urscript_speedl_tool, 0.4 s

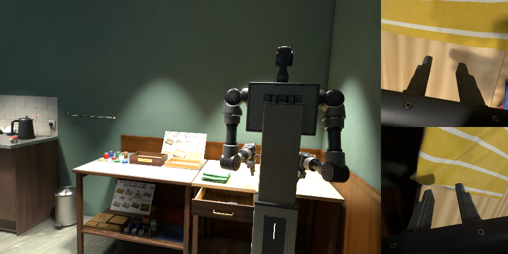R 704 537 1706, -5 88 47, -27 -47 84, 33. L 470 528 1848, 23 92 32, -35 38 -86, 37. Base. Camera 1423, 0 12 99, 100 -3 0

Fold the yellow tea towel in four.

speedl(in_tool([-0.041, 0.050, 0.026, 0.21, -0.01, 0.52]), a=5) # right
rq_move(167) # right
speedl(in_tool([0.016, -0.033, 0.031, -0.16, -0.02, -0.05]), a=5) # left
rq_move(163) # left
set_base([0.000, 0.000, 0.000])
